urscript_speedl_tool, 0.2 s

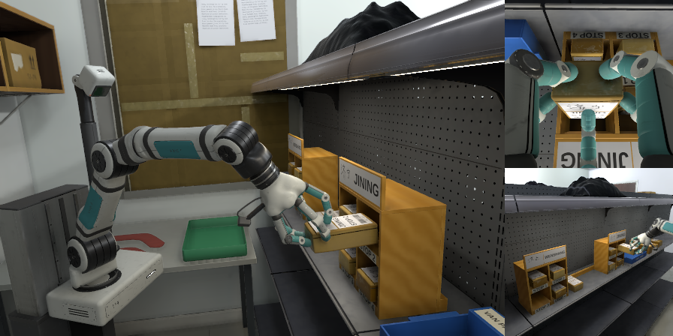R 116 287 686, 60 79 8, 56 -49 66, 57, tips 0 -33 144, 31 -12 144, 28 33 147, -20 27 144, -41 -17 146. Base. Camera 479, -1 21 98, 100 6 0

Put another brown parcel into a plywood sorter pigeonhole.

speedl(in_tool([-0.053, 0.074, 0.094, -0.09, -0.04, 0.02]), a=5)
rq_move(187)
set_thumb([0.000, 0.000, 0.000])
set_index([0.000, 0.000, 0.000])
set_middle([0.000, 0.000, 0.000])
set_ring([0.000, 0.000, 0.000])
set_little([0.000, 0.000, 0.000])
set_base([0.000, 0.000, 0.00])
